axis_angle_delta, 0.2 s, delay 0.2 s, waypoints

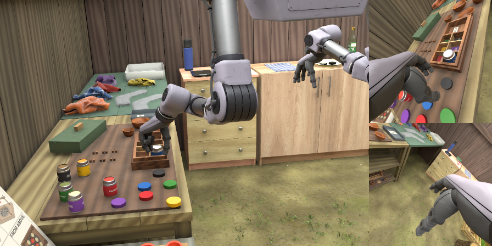R 430 -331 245, 0 0 -100, 100 0 0, 96, tips 15 -12 123, 26 105 124, 5 106 125, -16 106 122, -40 102 103. L 302 344 115, -2 0 -100, -82 -57 1, 54, tips 15 -13 124, 24 -82 125, 5 -81 125, -11 -40 66, -27 -38 60. Base. Camera -873 622 600, 90 -29 -31, -32 -95 -5

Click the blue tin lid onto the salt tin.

right position: 0.0 0.1 0.0; rotation: 0.01 -0.09 -1.00 0.7; thumb: 0.0 0.0 0.0
left position: -5.1 5.8 -1.8; rotation: 0.15 -0.61 0.78 1.3; gripper: 5.5; thumb: 0.0 0.0 0.0; index: 0.0 0.0 0.0; middle: 0.0 0.0 0.0; ring: 0.0 0.0 0.0; little: 0.0 0.0 0.0
base: 0.0 0.0 0.0
